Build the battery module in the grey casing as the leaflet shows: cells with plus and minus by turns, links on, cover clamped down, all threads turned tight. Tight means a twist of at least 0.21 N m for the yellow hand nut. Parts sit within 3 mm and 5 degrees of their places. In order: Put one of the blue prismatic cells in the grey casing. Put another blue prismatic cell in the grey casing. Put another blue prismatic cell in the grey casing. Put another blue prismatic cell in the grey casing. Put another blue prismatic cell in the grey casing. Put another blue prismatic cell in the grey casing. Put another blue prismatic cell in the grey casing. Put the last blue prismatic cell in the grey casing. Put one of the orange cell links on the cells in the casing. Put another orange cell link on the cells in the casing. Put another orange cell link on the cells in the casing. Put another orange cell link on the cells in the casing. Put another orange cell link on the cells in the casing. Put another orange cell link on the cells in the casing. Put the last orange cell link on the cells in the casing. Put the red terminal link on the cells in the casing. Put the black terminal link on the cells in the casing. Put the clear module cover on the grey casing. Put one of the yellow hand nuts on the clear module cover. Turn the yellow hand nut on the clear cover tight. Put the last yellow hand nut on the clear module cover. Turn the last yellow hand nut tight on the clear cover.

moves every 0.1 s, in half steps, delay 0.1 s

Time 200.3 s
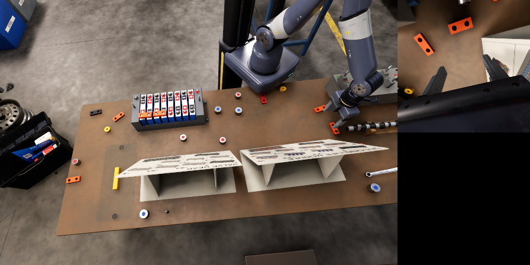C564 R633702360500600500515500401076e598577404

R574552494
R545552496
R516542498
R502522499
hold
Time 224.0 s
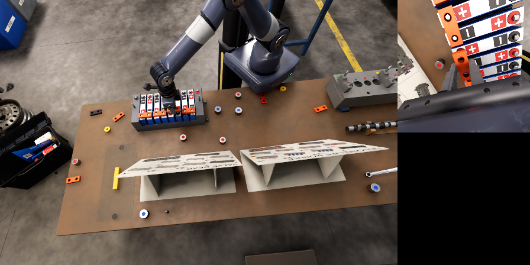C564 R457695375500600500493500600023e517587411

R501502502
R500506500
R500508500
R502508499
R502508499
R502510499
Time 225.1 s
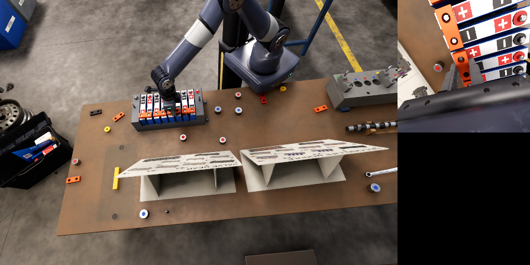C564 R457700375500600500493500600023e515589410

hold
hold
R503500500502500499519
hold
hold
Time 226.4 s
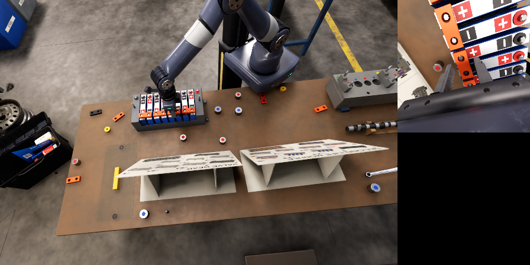C564 R457698375500600501493499600042e515589410

R534422502500498497500
R562432505502498496500
R586454507502496493500
R602480508503496490500
R606502507503496490500
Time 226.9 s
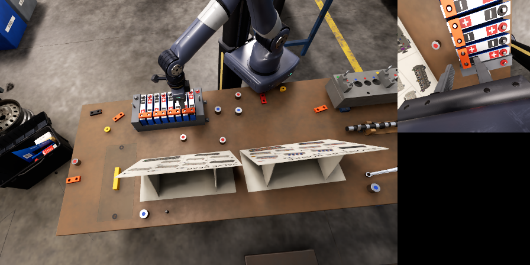C564 R470683376503600502490499600042e528578415

R609512507503496490500
R607516508503496490500
R610518509503496490500
R609518507501496492500
R607518508501496492500
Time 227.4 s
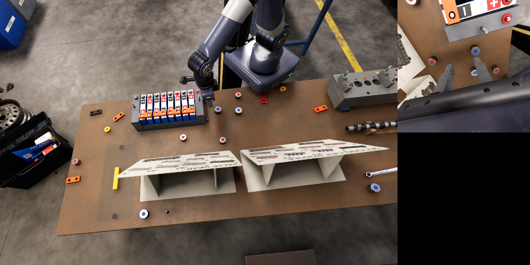C564 R502686378512599505486497599042e541572418

R606518507503496490500
R606518507503496490500
R607518508503494490500
R607518508501494489500
R606518507501496489500
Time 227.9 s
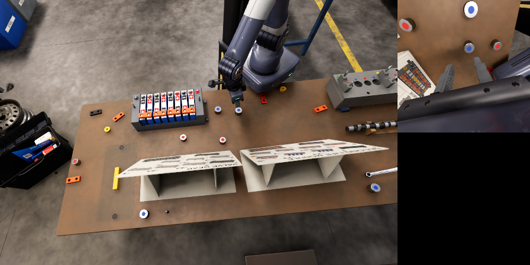C564 R532691381520598508481496598042e552568419

R606518507501496492500
R606518507501496492500
R606518507501496489500
R606518507501496489500
R606516507500496490500
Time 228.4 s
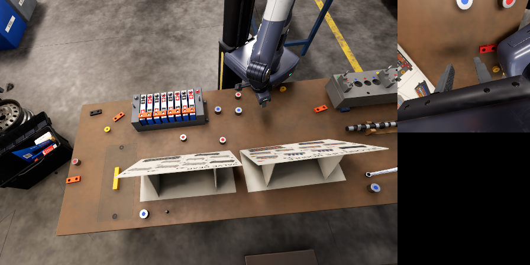C564 R561696383527596510477496597042e560567418

R606516507500498490500
R608518505501496489500
R609518504501496489500
R608516505501496489500
R606516507501496489500
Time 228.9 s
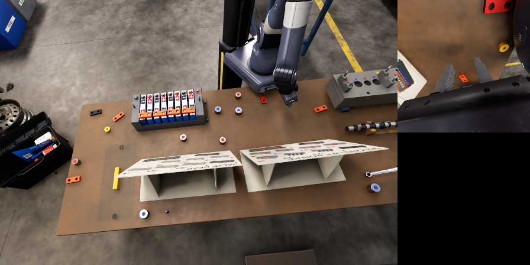C564 R591701385534593513473497596042e569569412

R608516505499496488500
R608516505499496488500
R608518505501496489500
R606520504501498489500
R601522503501498489500
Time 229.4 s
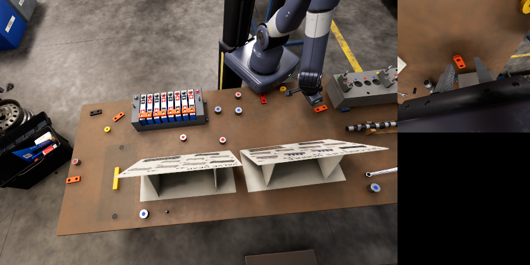C564 R620706387542590515469498595042e583573404

R591526503500496490500
R564528501500498493500
R534526499499500496500
R515516496499500496500
hold
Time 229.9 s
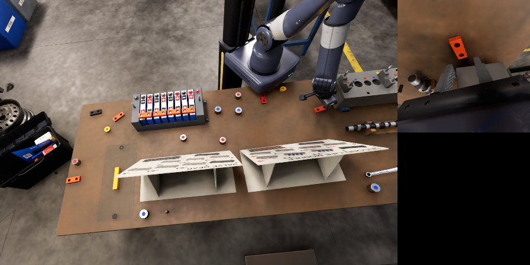C564 R638714388546587516468499595042e598580398

hold
hold
R498500501
hold
R498506501
R499516498
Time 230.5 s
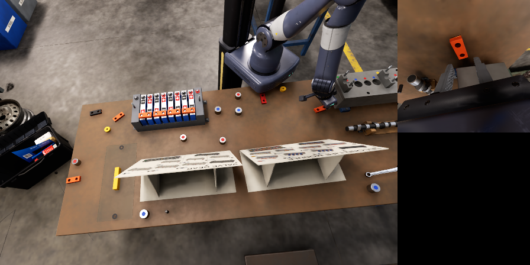C564 R638714388547587516468500595042e598581397

R498528497
R496538498
R498538497
R499528498
R498516501
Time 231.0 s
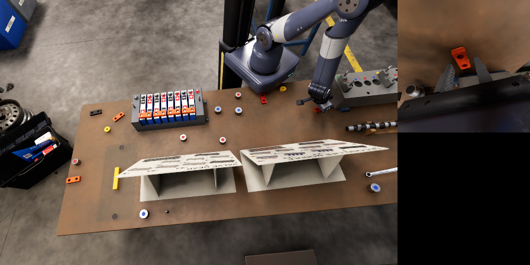C564 R638721388547587516468500595042e602587390

R498506501
hold
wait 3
R497500502
hold
hold
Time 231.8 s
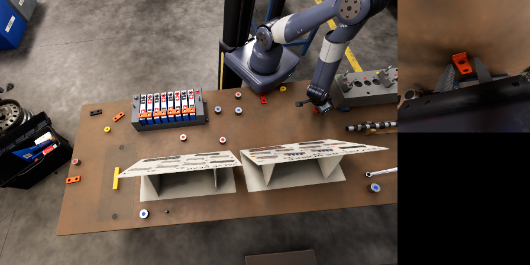C564 R637724388547587516467500595042e603589388

R497498500
hold
hold
R498500501500500500460
R498500501500500500460
R498498501500500500464
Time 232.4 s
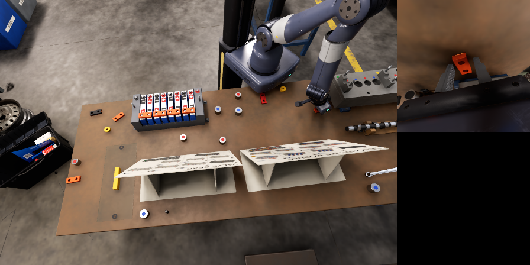C564 R637724388547587516468500595036e603589388

R500498500
hold
hold
hold
hold
R498482501
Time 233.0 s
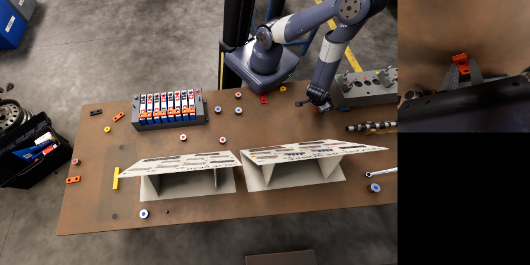C564 R637724388547587516468500595023e603589388

R498460501
R497434502
R497410502
R497398502
R497394502
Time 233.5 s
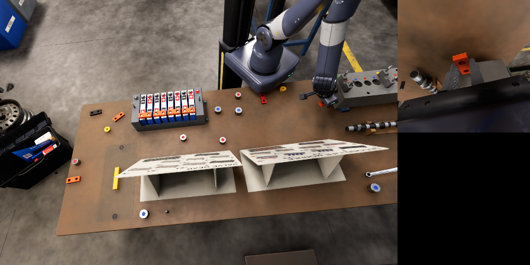C564 R637708388547587516468500595023e596578400

R496390505500498500500
R493392513500496500500
R486398531500490500500
R479410549500482500500
R471444568501476502500
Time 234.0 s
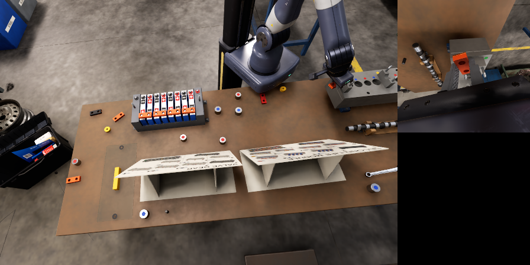C564 R635679393546587518462501593023e579565427

R468480573503474500500
R477512553502480499500
R490530526502490499500
R496524508
R497508500500498500500
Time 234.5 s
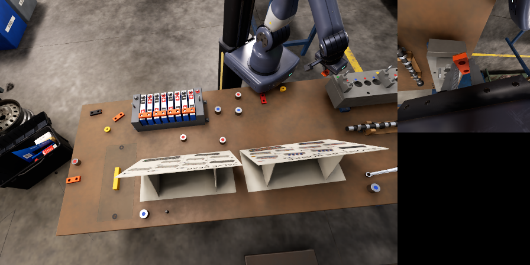C564 R629678406543587526448500585023e572564438

hold
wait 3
R502500499
hold
hold
hold
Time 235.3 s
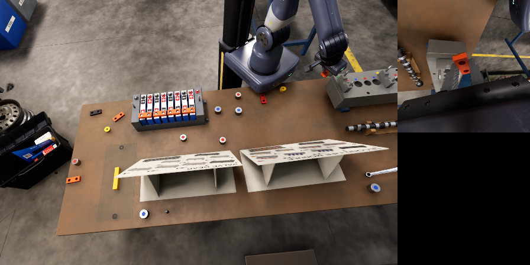C564 R629678406542587526447500585023e573564437

B496502500
B486508500
B473516501
B463523501
B457526501
B458526500
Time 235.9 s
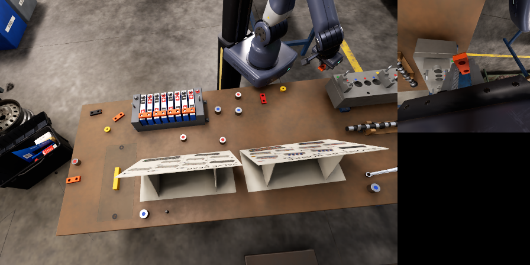C564 R628678418542587526447500585023e572564449

B464522500
B476515501
B489506501
B498498499
B499491496
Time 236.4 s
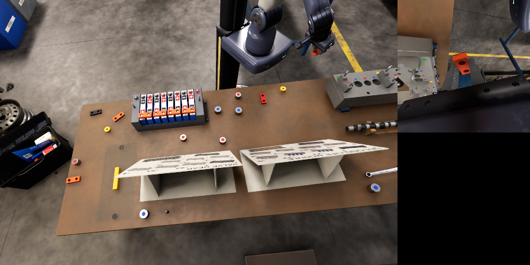C564 R627678438542587526447501585023e571564468

B496485493
B493478490
B491472487
B490466484
B489461481
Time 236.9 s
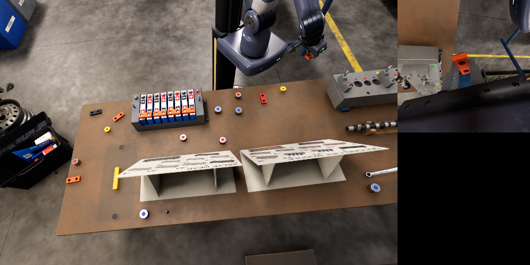C564 R619678433543587525449500586023e561564464

B487455479
B485450477
B483446475
B482443473
B482441472
